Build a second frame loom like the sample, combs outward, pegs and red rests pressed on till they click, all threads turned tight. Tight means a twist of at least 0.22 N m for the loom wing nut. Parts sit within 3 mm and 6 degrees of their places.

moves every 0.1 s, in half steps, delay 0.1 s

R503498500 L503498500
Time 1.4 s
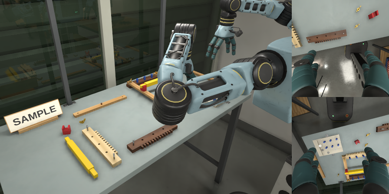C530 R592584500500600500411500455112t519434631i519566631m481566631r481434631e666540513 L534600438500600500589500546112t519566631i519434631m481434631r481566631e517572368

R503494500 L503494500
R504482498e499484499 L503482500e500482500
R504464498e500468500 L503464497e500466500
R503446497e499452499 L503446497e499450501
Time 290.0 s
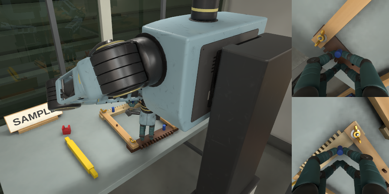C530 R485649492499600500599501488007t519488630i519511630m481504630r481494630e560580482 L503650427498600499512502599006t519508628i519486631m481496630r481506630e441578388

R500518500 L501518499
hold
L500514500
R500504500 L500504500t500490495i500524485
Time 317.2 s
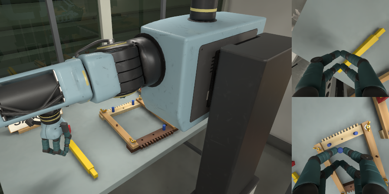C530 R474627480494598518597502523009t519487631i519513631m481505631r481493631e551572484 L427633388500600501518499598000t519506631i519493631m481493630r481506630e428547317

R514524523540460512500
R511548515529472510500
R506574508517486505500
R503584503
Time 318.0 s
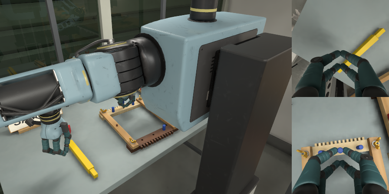C530 R475644484480590539589500546009t519487631i519513631m481505631r481493631e558577484 L427633388500600501518499598000t519506631i519493631m481493630r481506630e428547317

R503502500500500500500
hold
hold
R501504501496500499500
R502508504493500496500
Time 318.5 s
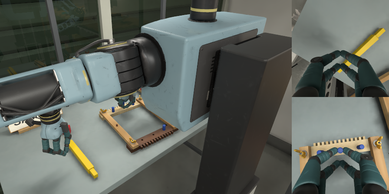C530 R475645484480590539589500546009t519487631i519513631m481505631r481493631e558577484 L427633388500600501518499598000t519506631i519493631m481493630r481506630e428547317

R502510504493500496500
R503508503
R503508500
R504508498
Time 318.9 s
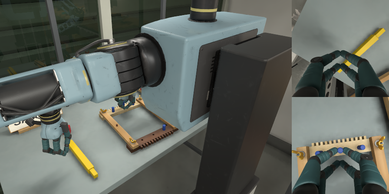C530 R475647485482592536589500546009t519487631i519513631m481505631r481493631e557577483 L427633388500600501518499598000t519506631i519493631m481493630r481506630e428547317

R504510498
R503510500
hold
hold
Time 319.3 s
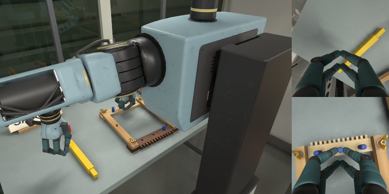C530 R475648485482592535589500546009t519487631i519513631m481505631r481493631e557578483 L427633388500600501518499598000t519506631i519493631m481493630r481506630e428547317

R503502500t500504499i500492497m500494497r500506497
Rt500505499i500491497r500507497
Rm500493496
Rt500505498
R503502500
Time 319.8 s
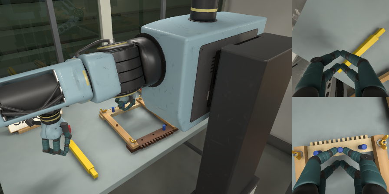C530 R475649485482592536589500546009t519487631i519513631m481505631r481493631e557578483 L427633388500600501518499598000t519506631i519493631m481493630r481506630e428547317

R503506500
R501508501
R501510501
R503510500
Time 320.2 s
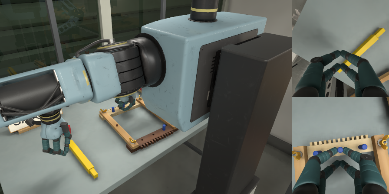C530 R475649485482592536589500546009t519487631i519513631m481505630r481493631e557578483 L427633388500600501518499598000t519506631i519493631m481493630r481506630e428548317

R503508500
R503504500
R503500500
R503498500t500502499i500496498m500497498r500504498
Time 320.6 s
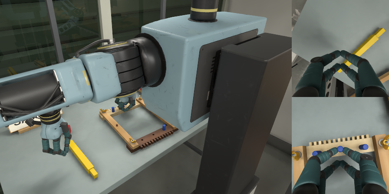C530 R475650485482592536589500546009t519488631i519512631m481505630r481493631e557579483 L427633388500600501518499598000t519506631i519493631m481493630r481506630e428548317

Rt500501500i500499500m500499500r500499500
Rt500498500i500502500m500502500r500498500
Rt500496500i500504500m500504500r500496500
Rt500492500i500508500m500513500r500490500
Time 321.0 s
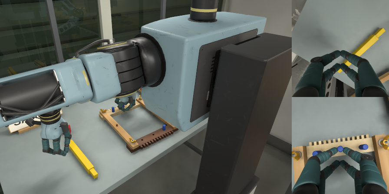C530 R475650485482592536589500546012t519486631i519514631m481506631r481491631e557578483 L427633388500600501518499598000t519506631i519493631m481493630r481506630e428548317

Rt500494500i500506500
Rt500497500i500503499
Ri500500499m500505500r500496500
R503494500
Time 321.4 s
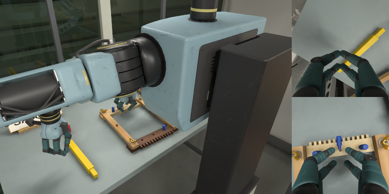C530 R475650485482592535589500546024t519480631i519520631m481518631r481482631e557578483 L427633388500600501518499598000t519506631i519493631m481493630r481506630e428547317

R503486500
R503470500
R503452500
R501450501491500495500
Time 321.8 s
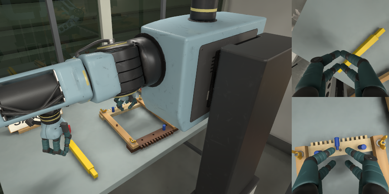C530 R475647485482592536589500546023t519480631i519519630m481519631r481480631e557578483 L427633388500600501518499598000t519506631i519493631m481493630r481506630e428547317

R501462501474500487500
R500480506459500479500
R500490506451500474500
R500494503454498477500
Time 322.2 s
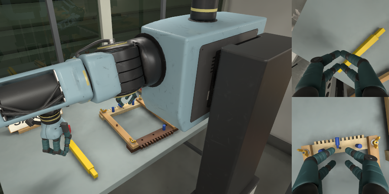C530 R475641485492598518589499545023t519480631i519519630m481519631r481480631e555574485 L427633388500600501518499598000t519506631i519493631m481493630r481506630e428547317

R501494501462500482500
R503496500477500490500
R503496500488500495500
hold
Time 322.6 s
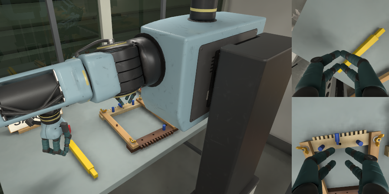C530 R475640485500600501589500546023t519480631i519519630m481519631r481480631e551573484 L427633388500600501518499598000t519506631i519493631m481493630r481506630e428547317

hold
R503500500
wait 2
R503506500
R503510500t500504500i500496500m500496500r500504500
R503510500
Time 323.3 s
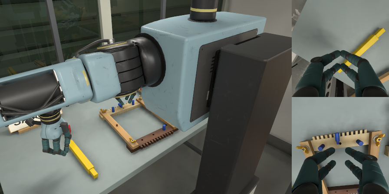C530 R475641485500600500589500546023t519480631i519519630m481519631r481480631e550573483 L427633388500600501518499598000t519506631i519493631m481493630r481506630e428547317

Rt500504500m500496500r500504500
Rt500504500i500496500m500496500r500504500
Rt500504500m500496500r500504500
Rt500504500i500497500m500496500r500504500
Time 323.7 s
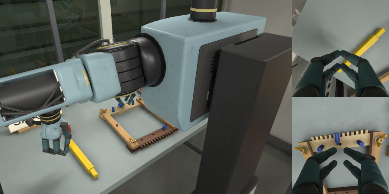C530 R475642485500600500589500546014t519485631i519515630m481515631r481485631e550574483 L427633388500600501518499598000t519506631i519493631m481493630r481506630e428547317

Rt500504500i500497500m500496500r500504500
Rt500504500i500497500m500496500r500504500
Rt500504500i500497500m500496500r500504500
Rt500504500i500497500m500496500r500504500
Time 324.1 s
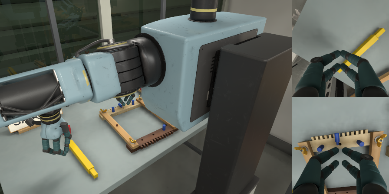C530 R475642485500600500589500546004t519490631i519511630m481510631r481490631e550574483 L427633388500600501518499598000t519506631i519493631m481493630r481506630e428547317

Rt500504500i500497500m500496500r500504500
Rt500504500i500497500m500496500r500504500
Rt500502499i500498499m500497499r500503499
Rt500505498i500492497m500491496r500509496
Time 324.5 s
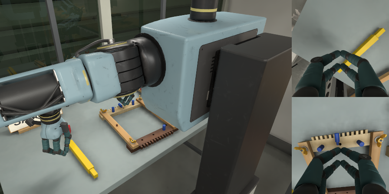C530 R475642485500600500589500546000t519495631i519508630m481506631r481494631e550573483 L427633388500600501518499598000t519506631i519493631m481493630r481506630e428547317

Rt500508496i500487494m500487493r500514493
Rt500505498i500491497m500491496r500509496
R504500498t500502499i500496499m500495498r500505498
hold
Rt500502499i500497498m500496498r500504498
R500494503t500500499i500498499m500498499r500502499
R497486506499498501500t500494501i500504500m500505500r500495500
R489468515500494503500t500487500i500511500m500512500r500488500
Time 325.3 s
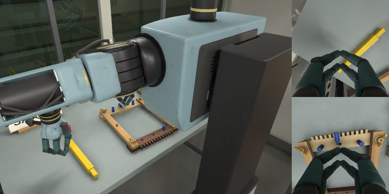C530 R475642485500600500589500546000t519495630i519508630m481506631r481494631e550574483 L427633388500600501518499598000t519506631i519493631m481493630r481506630e428547317

R480448522500490503500t500486500i500513500m500514500r500486500
R478460524501488501500t500490500
R482500516
R493536507m500502500r500498500
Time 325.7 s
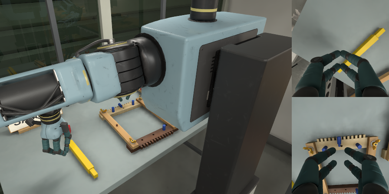C530 R472636488499600500587501550022t519481631i519519631m481519631r481481631e548570484 L427633388500600501518499598000t519506631i519493631m481493630r481506630e428547317

R500546503
R503534500i500500501
hold
hold
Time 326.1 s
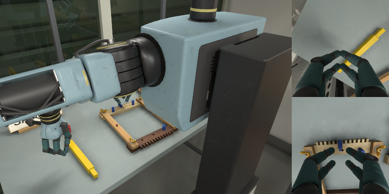C530 R471642489500600500586500551026t519479631i519521631m481521631r481479631e546572481 L427633388500600501518499598000t519506631i519493631m481493630r481506630e428547317

R503500500
hold
hold
R503510500
R503520500
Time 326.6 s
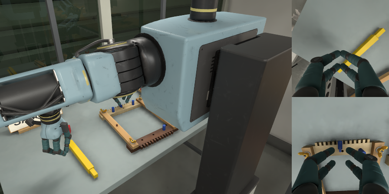C530 R471643489499600500586500551025t519479631i519521631m481521631r481479631e546572481 L427633388500600501518499598000t519506631i519493631m481493630r481506630e428547317

R501532499499498499500
R501536499
R501538499
R503532500
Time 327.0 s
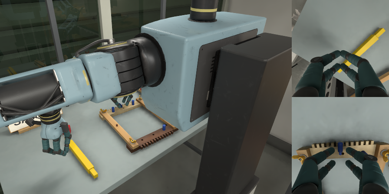C530 R471648489500600499585500552025t519479631i519521631m481521631r481479631e545574479 L427633388500600501518499598000t519506631i519493631m481493630r481506630e428547317

R503520500
hold
hold
R503502500t500505500i500495500m500495500r500505500
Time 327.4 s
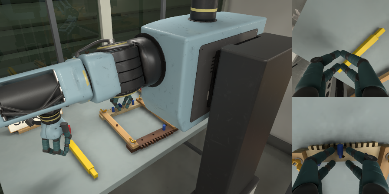C530 R471651489500600500585500552025t519479631i519520631m481521631r481479631e543575478 L427633388500600501518499598000t519506631i519493631m481493630r481506630e428547317

hold
Rt500505500i500495500r500505500
Rt500505500i500494500m500495500r500505500
Rt500505500i500494500m500495500r500505500
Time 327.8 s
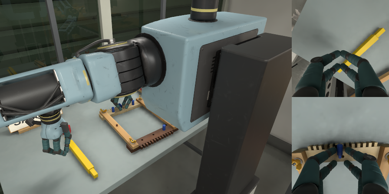C530 R471651489500600500585500552018t519484631i519518631m481516631r481484631e543575478 L427633388500600501518499598000t519506631i519493631m481493630r481506630e428547317

Rt500505500i500494500m500495500r500505500
Rt500505500i500494500m500495500r500505500
Rt499500500i500498499m500495500r500505500
Rt500499500m500495500r500505500
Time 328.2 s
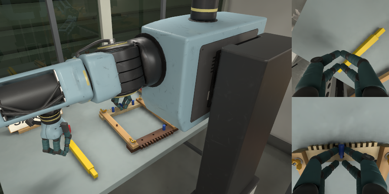C530 R471651489500600500585500552011t519489631i519516632m481510631r481490631e543575478 L427633388500600501518499598000t519506631i519493631m481493630r481506630e428548317

Rm500495500r500505500
Rt500502499i500497499m500499499r500501499
Rt500505498i500492497m500495497r500505497
Rt500506498i500490497m500493496r500507496
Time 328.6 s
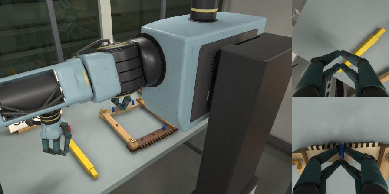C530 R470651489500600500585500552011t518489631i519516631m481507631r481493631e543575478 L427633388500600501518499598000t519506631i519493631m481493630r481506630e428548317

hold
hold
R503484500
R503464500
R500438497500504500500e512488514
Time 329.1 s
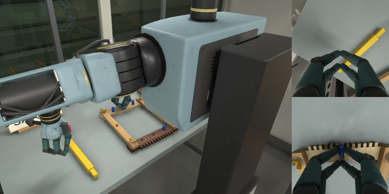C530 R471651489500600500585500552009t518490631i519515631m481506630r481494630e544575478 L427633388500600501518499598000t519506631i519493631m481493630r481506630e428548317

R500426492500510500500e508484515
R496438480500522500500
R492462473500534500500
R487484467500544500500
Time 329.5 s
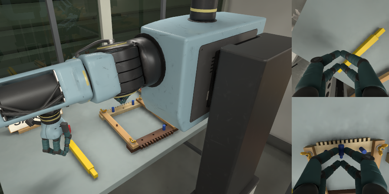C530 R470641488500600500588500548009t518490631i519515631m481506630r481494630e546573481 L427633388500600501518499598000t519506631i519493631m481493630r481506630e428548317

R486494465500552500500
R487498464499556499500
R487498464499556499500
R486500462499556501500
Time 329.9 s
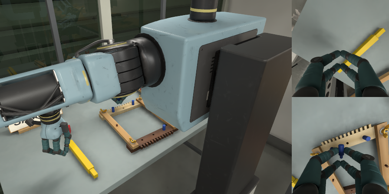C530 R467639482500600500598500521009t518490631i519515631m481506630r481494630e544573479 L427633388500600501518499598000t519506631i519493631m481493630r481506630e428548317

R486500462499556501500
R486500462500558500500
R487498464500558500500
R487498464500558500500
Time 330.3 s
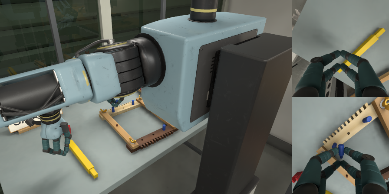C530 R465639476500600499599500487009t519490631i519515631m481506630r481494630e541575476 L427633388500600501518499598000t519506631i519493631m481493630r481506630e428548317

R487498464500556500500
R486498462500556500500
R486500462500558500500
R486500462500558500500
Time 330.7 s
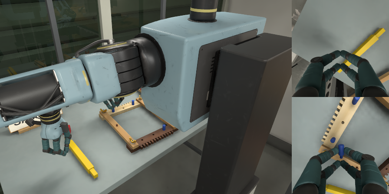C530 R462639470500600500589500455009t518490631i519515631m481506630r481494630e538576473 L427633388500600501518499598000t519506631i519493631m481493630r481506630e428548317

R486502465500556500500
R487510464500552500500
R489520468500546500500
R492530473499532501500
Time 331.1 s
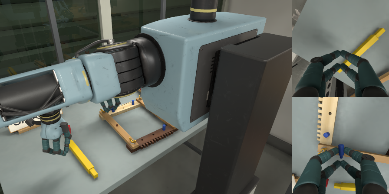C530 R459639464500600500570500428009t519490631i519515631m481506630r481494630e535578469 L427633388500600501518499598000t519506631i519493631m481493630r481506630e428548317

R496534483499520501500
R500526492
R503512497501504501500
R503502500
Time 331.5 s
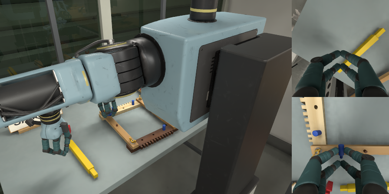C530 R457645460500600499558499418009t518490631i519515631m481506630r481494630e533580466 L427633388500600501518499598000t519506631i519493631m481493630r481506630e428548317

hold
hold
R503504500
R501510501500498500500
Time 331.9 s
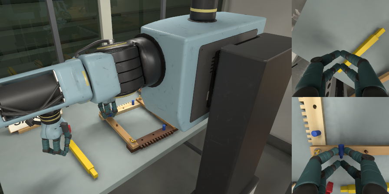C530 R457645460500600500557500418009t518490631i519515631m481506630r481494630e534580466 L427633388500600501518499598000t519506631i519493631m481493630r481506630e428548317

R501514501
R501514501t500504498i501494498m500496498r500504498
Rt500501499i500498499m500499499r500501499
Rt500499500i500501500m500501500r500499500
